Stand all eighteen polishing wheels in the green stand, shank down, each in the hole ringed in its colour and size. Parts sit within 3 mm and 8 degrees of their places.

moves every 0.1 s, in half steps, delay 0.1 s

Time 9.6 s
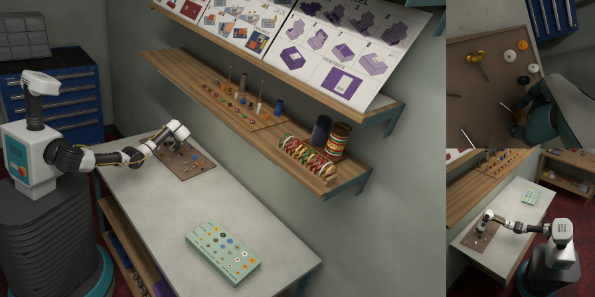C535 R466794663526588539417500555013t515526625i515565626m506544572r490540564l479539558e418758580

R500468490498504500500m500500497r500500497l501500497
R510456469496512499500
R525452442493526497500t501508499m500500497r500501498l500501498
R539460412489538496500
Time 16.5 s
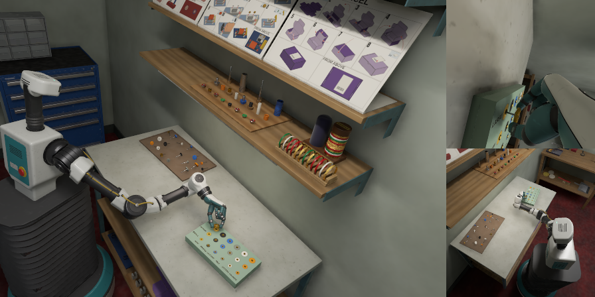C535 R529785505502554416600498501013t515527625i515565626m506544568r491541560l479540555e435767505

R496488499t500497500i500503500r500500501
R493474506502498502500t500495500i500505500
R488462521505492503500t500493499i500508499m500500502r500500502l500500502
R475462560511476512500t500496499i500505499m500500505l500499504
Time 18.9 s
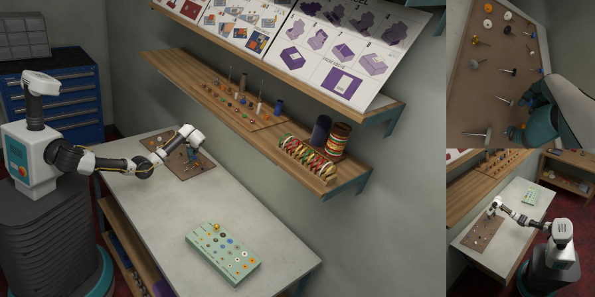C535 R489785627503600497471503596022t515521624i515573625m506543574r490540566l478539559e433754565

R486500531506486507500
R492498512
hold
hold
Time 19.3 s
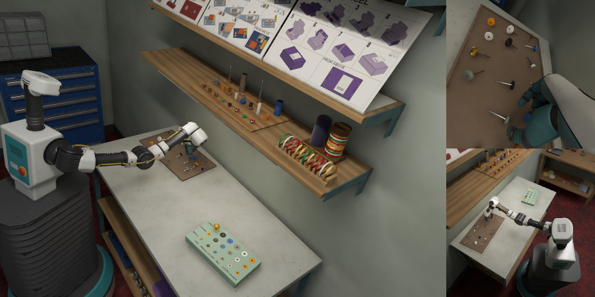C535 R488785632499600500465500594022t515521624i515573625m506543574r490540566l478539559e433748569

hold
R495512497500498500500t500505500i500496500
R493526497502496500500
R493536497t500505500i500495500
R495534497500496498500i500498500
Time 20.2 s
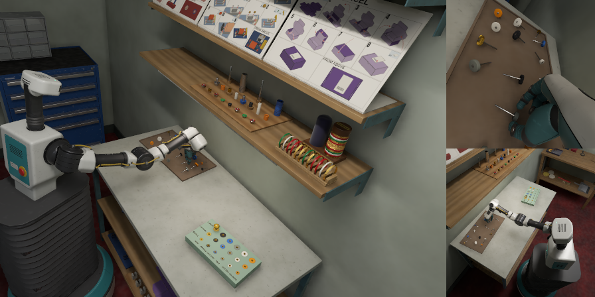C535 R487794632500600500463500593011t516529624i516566625m506543573r490540565l479539559e432750569

Rt499498500i499501500m500500502
Rm500500502
R496496499
hold
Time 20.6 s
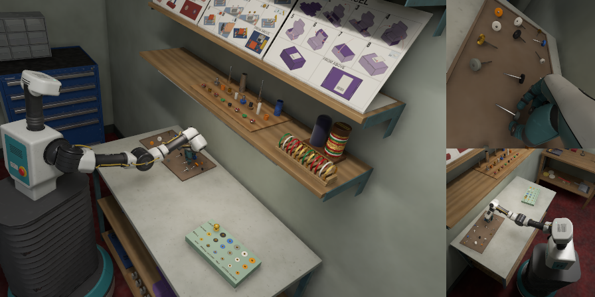C535 R488794631500600500463500593012t515528624i515567625m506543574r490540566l479539559e432750569

hold
hold
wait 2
R493496497
hold
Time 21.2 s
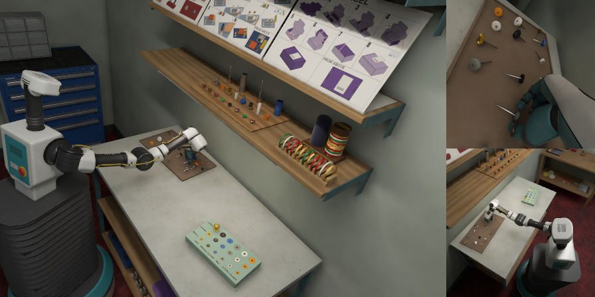C535 R488794632500600500463500593013t515527624i515567625m506543574r490540566l479539559e432750569

hold
hold
Rt500504500i500496500
hold
Rt500504500
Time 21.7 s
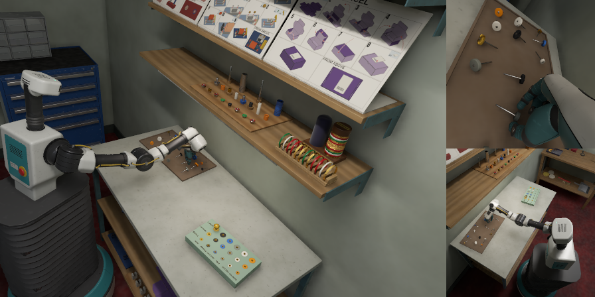C535 R487794632500600500463500593009t515530624i515565625m506543574r490540566l479539559e432750569

R495496497t500503500i500496500
Rt500503500i500496500
Rt500503500i500496500
Rt500503500i501495500
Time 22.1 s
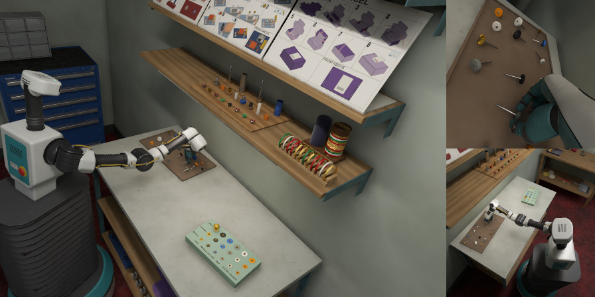C535 R487794631500600500463500593005t515533624i515562626m506543574r490540566l479539559e432750568

Rt500501500i500498500
Rt501502499i501496498m500500498r500500499l500500499
Rt501505499i501494498m500500497r500500497l500500498
R495486497i501495499m500500497l500500497
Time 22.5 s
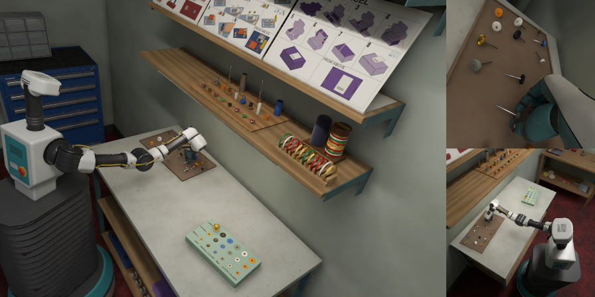C535 R487794631500600500463500593004t515533624i516560625m506543573r490540565l478539558e432750568

R497468495500502498500t500505499m500500497
R502454489501506494500r500501498
R508450478500512488500l501501499
R515452464498520480500
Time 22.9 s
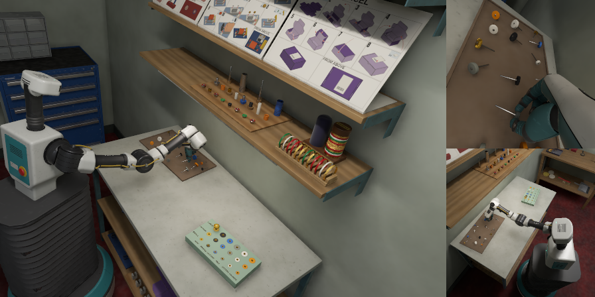C535 R489788630504600500466501594003t515534624i516560626m506544570r490541562l479539556e432754566

R523454453497526474500
R529456441497532466500
R535456432496538460500
R540458427497544454500
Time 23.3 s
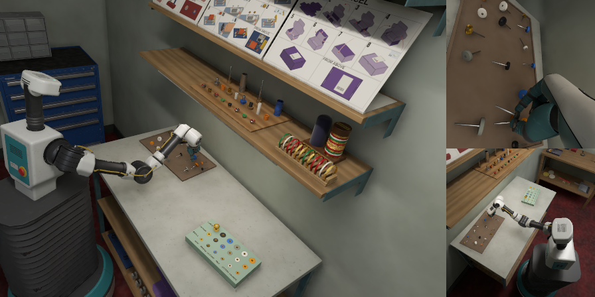C535 R494781620522598496484507598003t515534624i516560626m506543570r490541562l479540556e432762559

R544460424497546454500
R544464424494546452500
R547466421494546452500
R546472423494546452500
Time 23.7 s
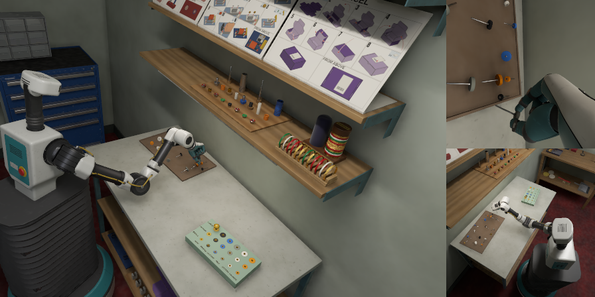C535 R504773605548586483518510598003t515534624i516560626m506543570r490541562l479540556e431771547

R548474423494546452500
R541478432495540456500
R532484449495532466500
R520492467498520478500
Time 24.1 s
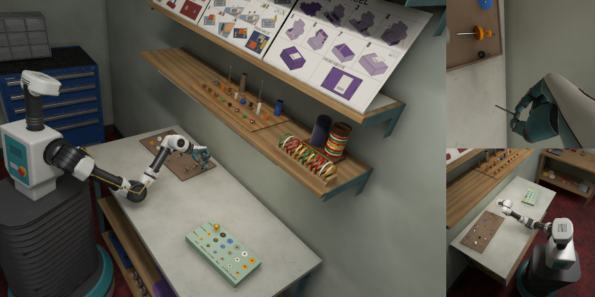C535 R515768589564567463549501587003t515534624i516560626m506543570r490541562l479540556e428778540

R507496486498510488500
hold
hold
hold
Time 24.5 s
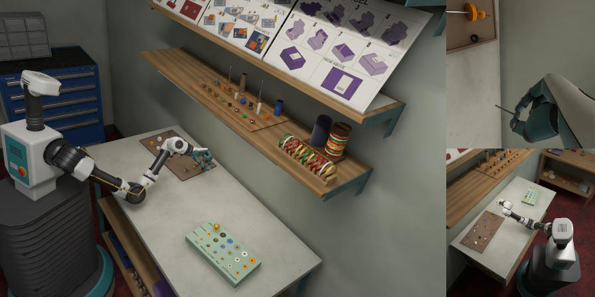C535 R516768588566563460552500585003t515534624i516560626m506543570r490541562l479540556e427779539

hold
hold
R500496500
hold
Rt502504499
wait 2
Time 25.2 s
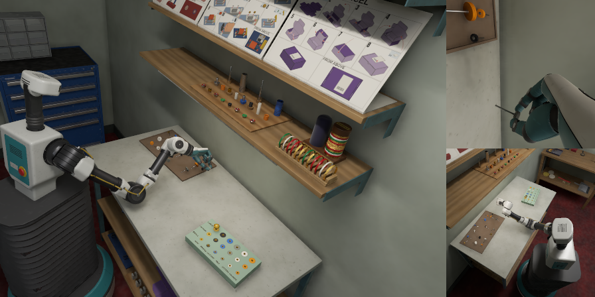C535 R517768588566563460552500585003t516534624i516560626m506543570r490541562l479540556e427779540

B499498495
B497492482
B494483464
B491476449
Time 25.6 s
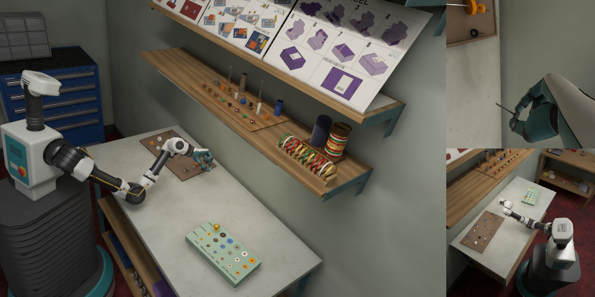C535 R519767580565563457555500583003t516534624i516560626m506543570r490541562l479540556e430779531

B489472441
B489473441
R495494503 B490477449
Rt499504499 B493484464
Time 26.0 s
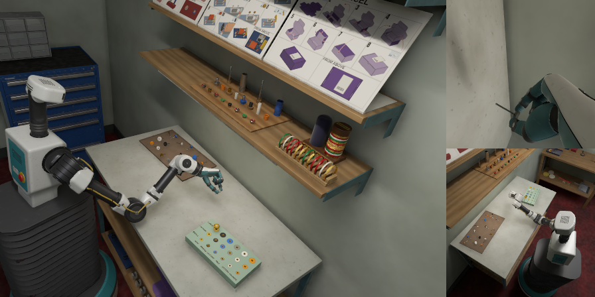C535 R531768535556564447569500573003t516534624i516560626m506543570r490541562l479540556e434779504

B497492482
B500494487
B501488475
B502479457
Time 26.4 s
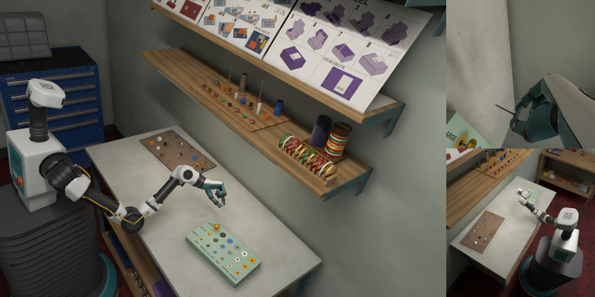C535 R533767520553563444573500568003t515534624i516560626m506543570r490541562l479540556e435779495

B501472444
B501469440
B501472445
B501478455
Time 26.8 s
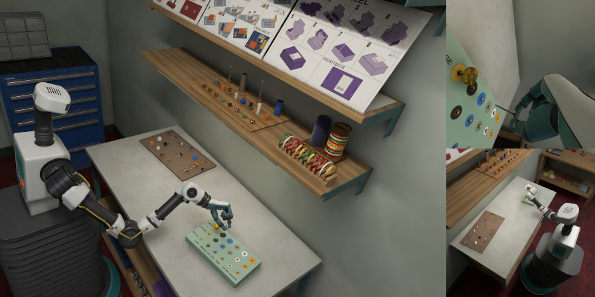C535 R539768477543564436583500555003t515534624i516560626m506543570r490541562l479540556e437779468

B501487472
hold
hold
hold
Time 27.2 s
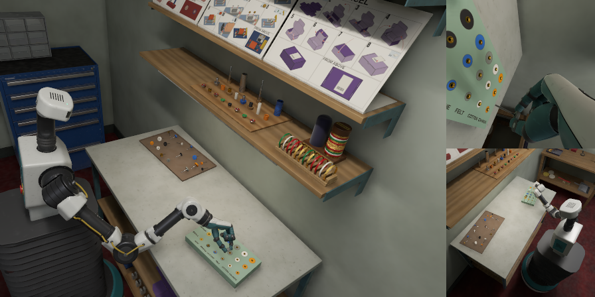C535 R538768461539564433587499550003t515534624i516560626m506543570r490541562l479540556e437779462

hold
hold
hold
hold
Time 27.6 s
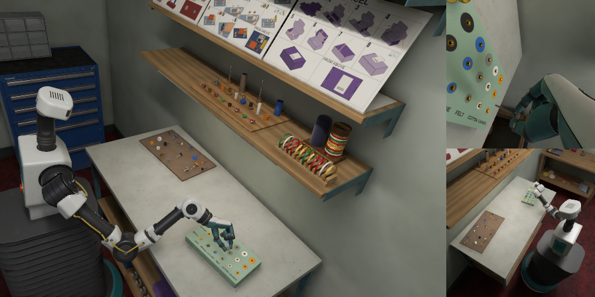C535 R538768461539564433587500550003t515534624i516560626m506543570r490541562l479540556e437779462

hold
R496516501502500498500
R496538499501500496500
R495554497503500495500
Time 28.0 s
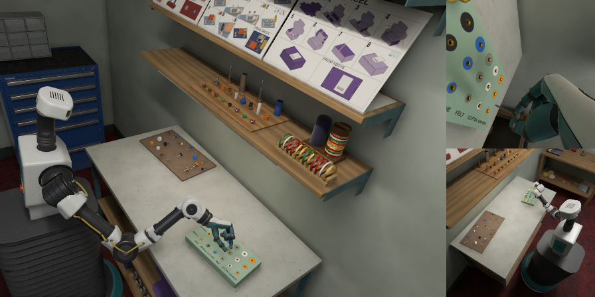C535 R538770461539564434587499550003t515534624i516560626m506543570r490541562l479540556e435780460

R496550499503500495500
R496532501
hold
R498498500
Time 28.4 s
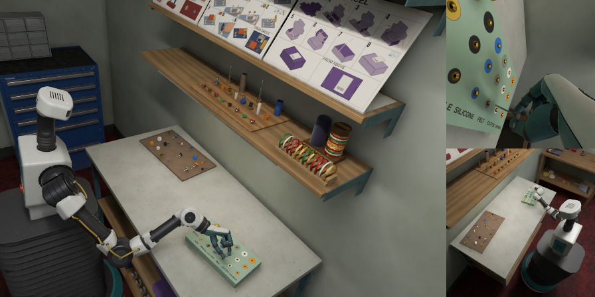C535 R538779461540564434587496550003t515534624i516560626m506544570r490541562l479540556e432783459

R498496500
hold
R498498500500500498500
R498502498502500498500
R498506498502500498500
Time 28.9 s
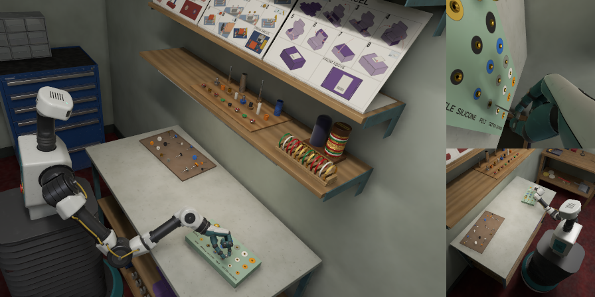C535 R538779461541563434587496550003t515534624i516560626m506543570r490541562l479540556e431784458

R498508498t501504499
R498508500500500498500
R497506505
R493500507
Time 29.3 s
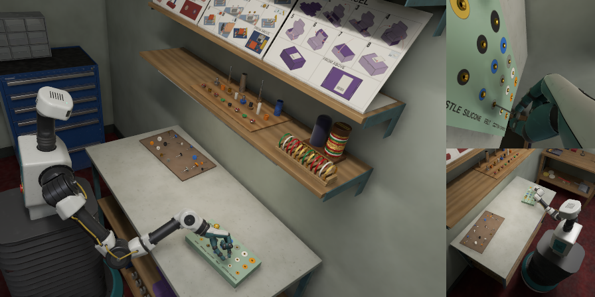C535 R538782461542563435587494550003t516534624i516560626m506543570r490541562l479540556e430784458

R492496510
R492492510
R492492512
R490492512
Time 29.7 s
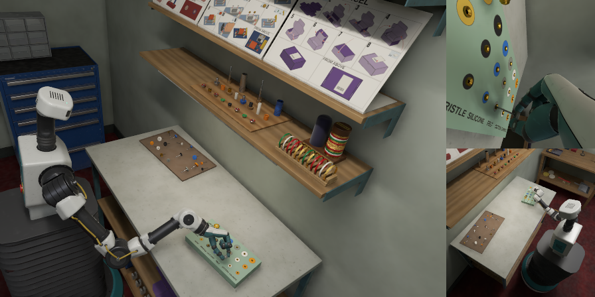C535 R537781462542563435587494550003t515534624i516560626m506543570r490541562l479540556e430785459

R490492512
R490492510
R492494510
R494496509
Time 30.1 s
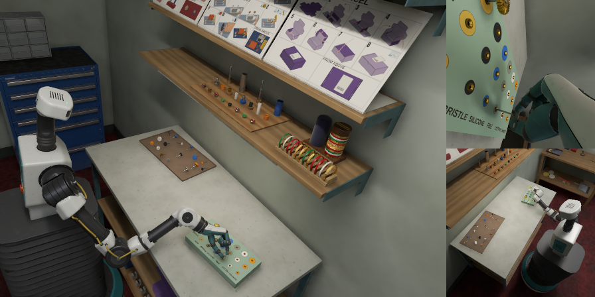C535 R536781464542563435587494550003t516534624i516560626m506543570r490541562l479540556e429786460

R495498507
R496502503
R498506500
R498508500
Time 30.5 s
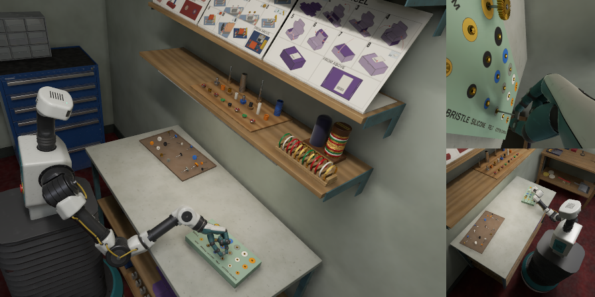C535 R536782465542563435587494550003t515534624i516560626m506543570r490541562l479540556e429786461

R498508500
R496510501
R496510501
R498508500
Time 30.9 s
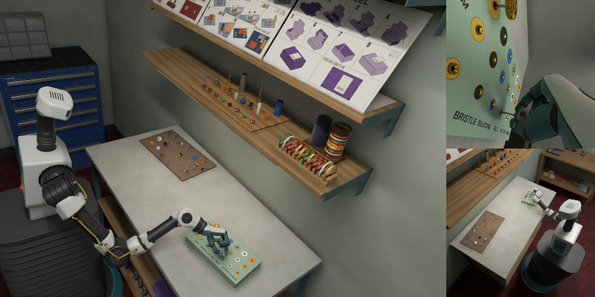C535 R536784465542563435587494550003t515534624i516560626m506543570r490541562l479540556e428787461

R498502500
hold
hold
hold
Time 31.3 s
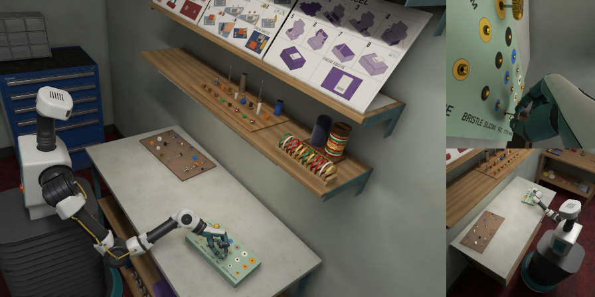C535 R536785465542563435587494550003t515534624i516560626m506543570r490541562l479540556e428787461

Rt501503499i500498499
R498494500t500501500i500499500
R498492500t500499500i500501500
R498488500t500496500i500503500
R500472502500498502500t500495500i499506500
R507458503502494508500t500491500i499510500m500500502r500500502l500500502
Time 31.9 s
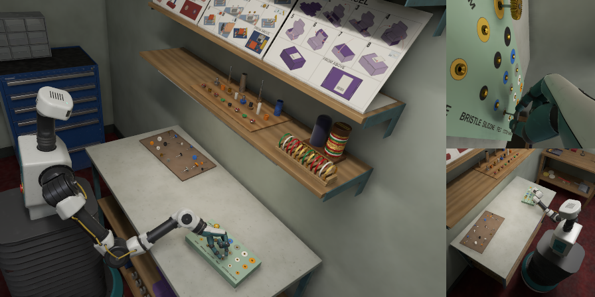C535 R536784465542563435587494550007t515531624i516562626m506543570r490541562l479540556e428787461

R524460505504484522500t500494500i499507500l500499502
R539474511507472533500m500500502r500500502l500499503
R544486518512462540500m500500502r500500502
R542492524516454540500m500500502
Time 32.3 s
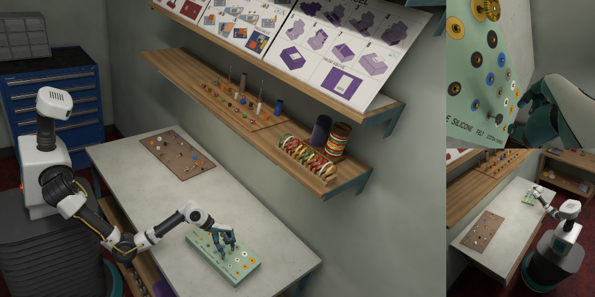C535 R542779467538574444577508563017t515524624i515570626m507543572r490541564l479539559e439777463

R535496532522450536500l500500501
R530500539527446531500m500500501r500499501
R524502546530444527500
R518504549533446520500
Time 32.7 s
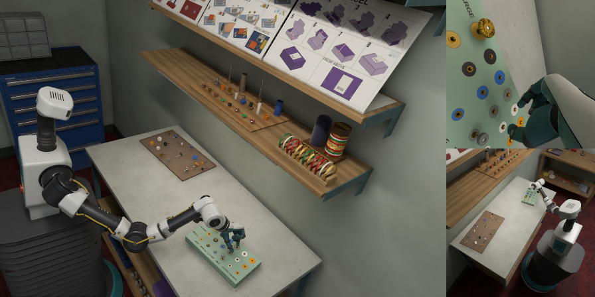C535 R549781475534589470547511587018t515524624i515570626m507543574r490540566l478539559e450762465

R511504543527458513500
R504502532520472506500
R500500518511486502500
hold
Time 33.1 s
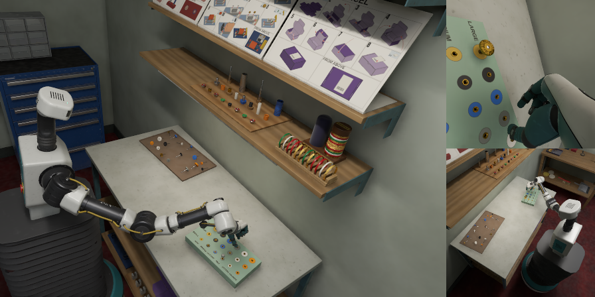C535 R551782483533594491527500596018t515524624i515570626m507543574r490540566l478539560e454752468

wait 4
R496496499
hold
hold
hold
B500501503
B500504514
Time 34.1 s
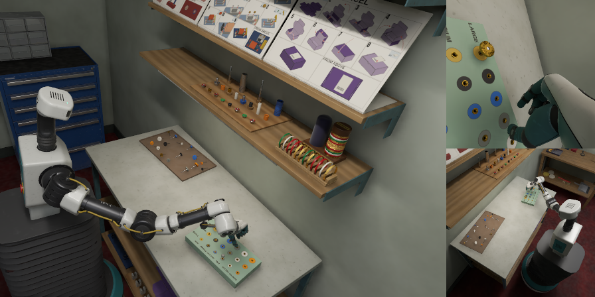C535 R551782483533594491527500596018t515524624i515570626m507543574r490540566l478539560e454752468

B500509529
R493494506 B500514544
B500517556
B500520564
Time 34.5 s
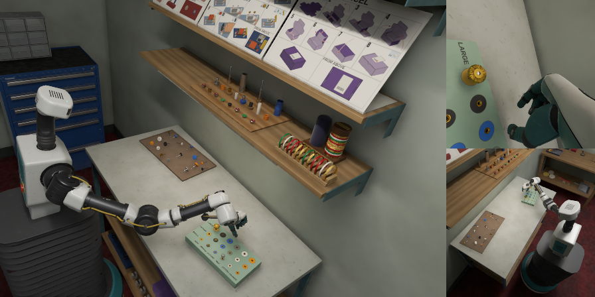C535 R551782507534594495517499599018t515524624i515570626m507543574r490540566l478539560e455752486

B500522571
B499522574
B499522572
B499520566
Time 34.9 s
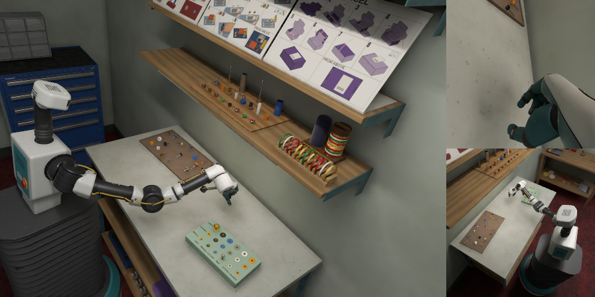C535 R542782558534594501496500600018t515524624i515570626m507543574r490540566l478539560e453752517

B500518558
B500514545
B500509531
B500504516
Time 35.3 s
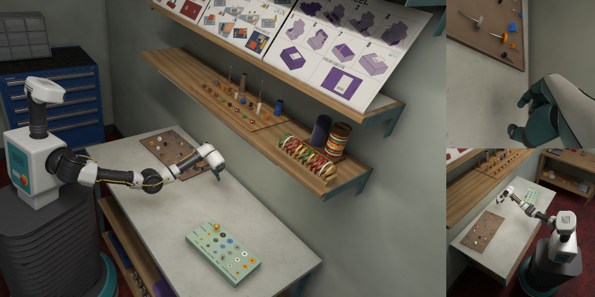C535 R528782594534594506481500598018t515524624i515570626m507543574r490540566l478539560e448752538

B501502510
B503504517
B506508531
B508512546
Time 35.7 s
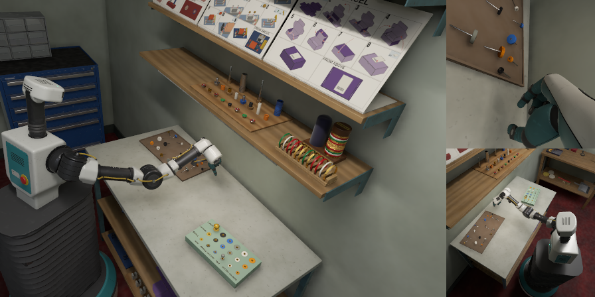C535 R524782604533594509476499597018t515524624i515570626m507543574r490540566l478539560e446752546

B510515558
B512517566
R497496496500500500500 B513518571
R499496496 B512518573
